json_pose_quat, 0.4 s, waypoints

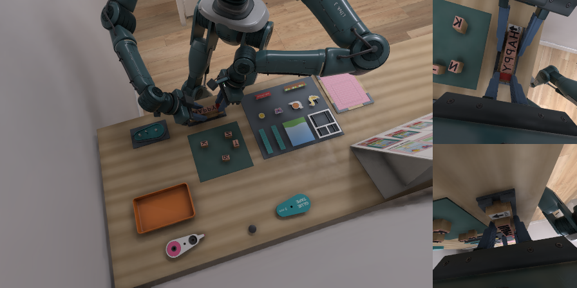R 404 125 828, -47 44 -76, -68 -73 1, 36. L 351 174 846, 27 -26 -93, -68 -73 0, 23. Base. Camera 707 397 1532, -30 -22 -93, -50 87 -4
{"right": {"position": [0.404, 0.125, 0.828], "rotation": [0.123, -0.873, 0.346, 0.320], "gripper": 0.036}, "left": {"position": [0.351, 0.174, 0.846], "rotation": [0.072, 0.913, -0.360, 0.178], "gripper": 0.023}, "base": [0.000, 0.000, 0.000]}

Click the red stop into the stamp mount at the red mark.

{"right": {"position": [0.404, 0.126, 0.825], "rotation": [0.124, -0.873, 0.347, 0.319], "gripper": 0.027}, "left": {"position": [0.350, 0.174, 0.861], "rotation": [0.072, 0.913, -0.360, 0.177], "gripper": 0.014}}
